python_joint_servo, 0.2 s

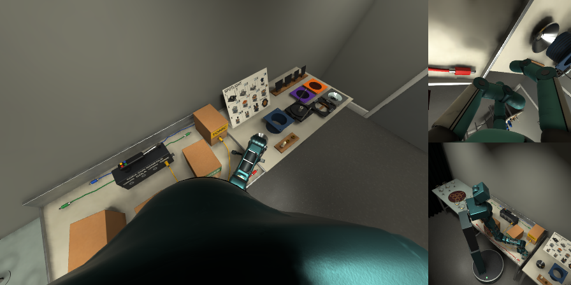R joints 42 17 84 3 -109 23, 398 -317 923, 22 -47 -86, 38 -77 52, 40, tips 0 30 107, 24 14 153, -24 14 152. Torso joints 827. Base. Camera 96 -14 1706, 50 -11 -86, -20 -98 0
arm.servo_j([0.732, 0.289, 1.464, 0.057, -1.897, 0.401])
arm.gripper.move(0.040)
arm.move_thumb(0.000, 0.030, 0.107)
arm.move_index(0.024, 0.014, 0.153)
arm.move_middle(-0.024, 0.014, 0.152)
torso.move(0.827)
base.move(0.000, 0.000, 0.000)

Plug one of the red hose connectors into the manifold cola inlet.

arm.servo_j([0.738, 0.281, 1.480, 0.059, -1.903, 0.395])
arm.move_thumb(0.000, 0.029, 0.108)
arm.move_index(0.025, 0.015, 0.153)
base.move(-0.006, 0.000, 0.002)
